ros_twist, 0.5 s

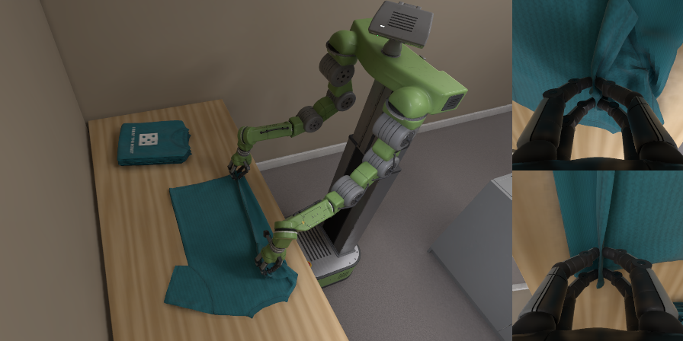R 499 -196 836, 16 0 -99, 99 -1 16, 0, tips 19 -3 147, 18 13 147, -18 12 147, -18 -3 145. L 561 307 847, 19 0 -98, -98 1 -19, 0, tips 19 2 147, 18 -14 147, -18 -6 148, -18 6 145. Base. Camera 925 829 2100, -31 -60 -74, -92 37 8

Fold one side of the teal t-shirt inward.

right_twist: {linear: {x: 0.006, y: 0.000, z: -0.005}, angular: {x: 0.00, y: -0.01, z: 0.00}}
right_gripper: {position: 0.000}
right_thumb: {thumb_x: 0.000, thumb_y: 0.000, thumb_z: 0.000}
right_index: {index_x: 0.000, index_y: 0.000, index_z: 0.000}
right_middle: {middle_x: 0.000, middle_y: 0.000, middle_z: 0.000}
right_ring: {ring_x: 0.000, ring_y: 0.000, ring_z: 0.000}
left_twist: {linear: {x: 0.013, y: 0.000, z: -0.010}, angular: {x: 0.01, y: -0.01, z: 0.00}}
left_gripper: {position: 0.000}
left_thumb: {thumb_x: 0.000, thumb_y: 0.000, thumb_z: 0.000}
left_index: {index_x: 0.000, index_y: 0.000, index_z: 0.000}
left_middle: {middle_x: 0.000, middle_y: 0.000, middle_z: 0.000}
left_ring: {ring_x: 0.000, ring_y: 0.000, ring_z: 0.000}
cmd_vel: {linear: {x: 0.000, y: 0.000}, angular: {z: 0.000}}
